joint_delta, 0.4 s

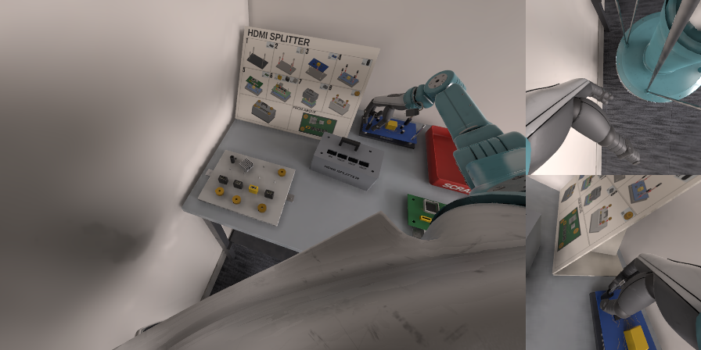R joints 21 54 6 50 80 -63 -46, 442 -609 901, 0 15 -99, 100 9 1, 11, tips 15 28 124, 15 66 125, 7 42 70. L joints -34 10 -6 80 9 -49 3, -22 257 596, -71 0 -70, -70 3 71, 96, tips 15 12 123, 21 -106 124, 4 -106 125. Torso joints 387. Base. Head -26 57. Camera 106 -30 1430, 49 -23 -84, -43 -90 0

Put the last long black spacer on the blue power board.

R434552544630507464609501t500500500i500499500m500502504 B500500500 E501500
